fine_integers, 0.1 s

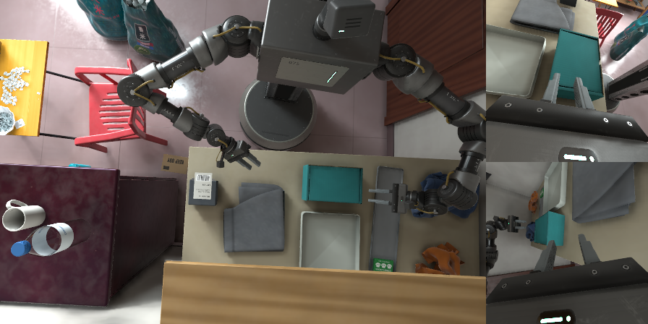R 463 -131 145, 39 78 -48, 33 -61 -72, 44. L 505 362 159, 7 -81 -58, -100 -8 0, 28. Base. Camera 536 -162 1235, -7 -1 -100, -17 99 0
46281,-13095,14531,-21331,-1441,-6405,4379,50536,36244,15869,17197,-15916,8947,2805,0,0,0

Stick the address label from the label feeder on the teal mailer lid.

47030,-17902,14774,-21291,628,-5676,4379,50539,36251,15853,17202,-15919,8945,2805,-2,1,0
